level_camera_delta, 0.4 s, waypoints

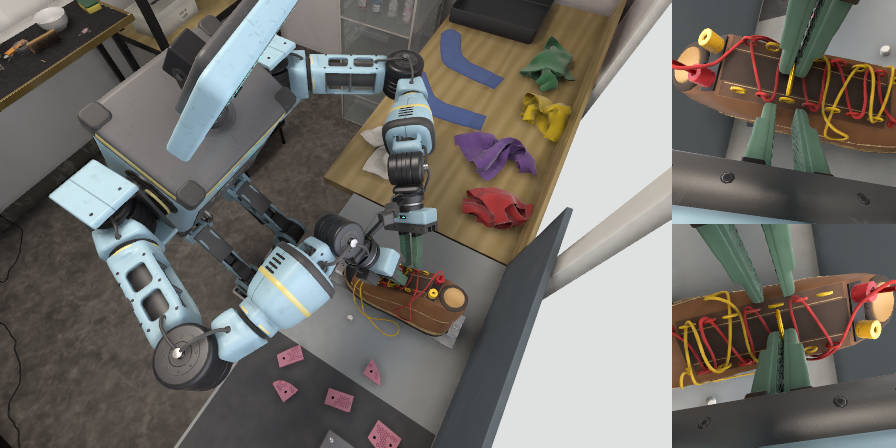R 109 717 264, 61 79 -11, 69 -59 -43, 3. L 142 725 308, 8 65 -76, -69 58 43, 17. Base. Camera 876, -4 87 49, 100 4 0

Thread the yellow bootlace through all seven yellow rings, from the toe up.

R507502509500500500497 L500500499 B499500500
